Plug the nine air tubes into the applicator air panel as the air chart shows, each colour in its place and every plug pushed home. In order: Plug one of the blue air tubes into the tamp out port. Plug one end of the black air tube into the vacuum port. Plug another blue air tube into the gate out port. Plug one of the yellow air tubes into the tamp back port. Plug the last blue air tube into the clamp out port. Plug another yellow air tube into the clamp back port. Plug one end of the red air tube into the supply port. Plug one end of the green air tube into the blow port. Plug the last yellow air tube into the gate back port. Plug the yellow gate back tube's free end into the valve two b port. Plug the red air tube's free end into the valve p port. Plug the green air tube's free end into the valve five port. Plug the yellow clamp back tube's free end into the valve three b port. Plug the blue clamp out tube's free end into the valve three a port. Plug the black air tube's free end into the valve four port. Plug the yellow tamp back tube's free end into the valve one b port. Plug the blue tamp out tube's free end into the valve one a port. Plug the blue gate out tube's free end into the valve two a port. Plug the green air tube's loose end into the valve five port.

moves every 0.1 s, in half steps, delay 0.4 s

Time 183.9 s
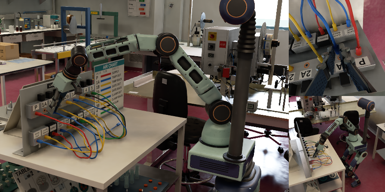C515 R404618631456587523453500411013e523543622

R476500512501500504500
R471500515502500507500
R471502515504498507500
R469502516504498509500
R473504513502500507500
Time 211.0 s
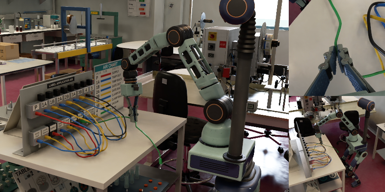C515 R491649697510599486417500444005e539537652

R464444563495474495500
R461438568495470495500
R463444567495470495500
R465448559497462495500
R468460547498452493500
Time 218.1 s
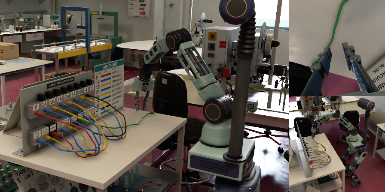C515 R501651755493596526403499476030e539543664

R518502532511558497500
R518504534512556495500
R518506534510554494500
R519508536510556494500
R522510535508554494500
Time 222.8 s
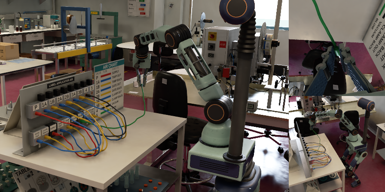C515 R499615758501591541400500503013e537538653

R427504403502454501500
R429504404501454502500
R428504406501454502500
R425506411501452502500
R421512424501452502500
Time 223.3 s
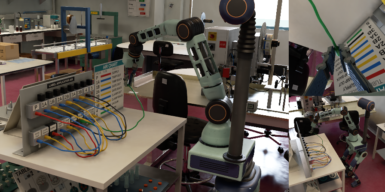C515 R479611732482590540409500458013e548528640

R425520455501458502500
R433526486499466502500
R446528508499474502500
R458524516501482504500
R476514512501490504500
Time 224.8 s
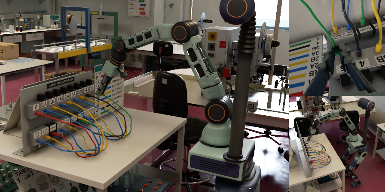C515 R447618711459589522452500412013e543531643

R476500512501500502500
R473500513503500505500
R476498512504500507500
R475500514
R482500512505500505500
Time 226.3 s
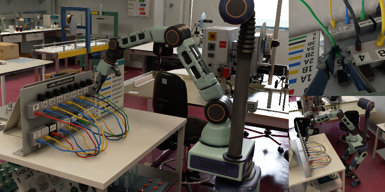C515 R441618715460589520454500411013e537536646

hold
hold
R500500500
hold
hold
hold
R500500500500500500513
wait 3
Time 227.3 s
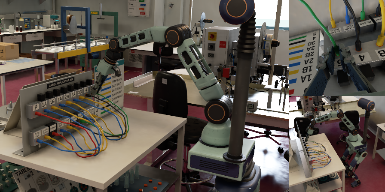C515 R441618715459589520455500411013e537536646

R505494497
R517474492501502498500
R533452484501502498524
R560434471
R581428460
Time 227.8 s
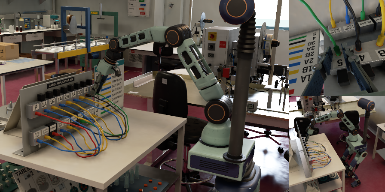C515 R441618715459589520455500411026e537536646

R592428453498500499500
R589436454
R573452462
R551466473
R525484486
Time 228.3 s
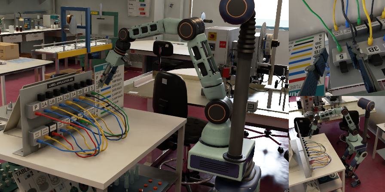C515 R453605709460589521454500411050e549528639

hold
hold
hold
hold
hold
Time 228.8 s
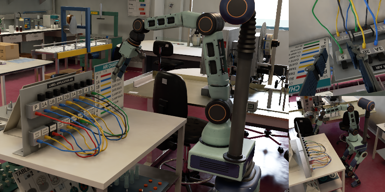C515 R469593700460589521454500411050e567522631

hold
hold
hold
hold
hold
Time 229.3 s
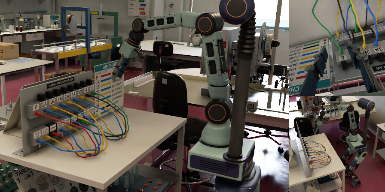C515 R469593700460589521454500411050e567522632

hold
hold
hold
hold
hold
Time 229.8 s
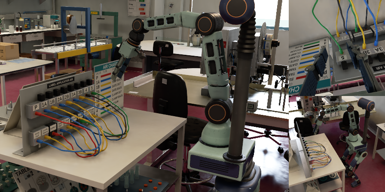C515 R469593700460589521454500411050e567522632

done
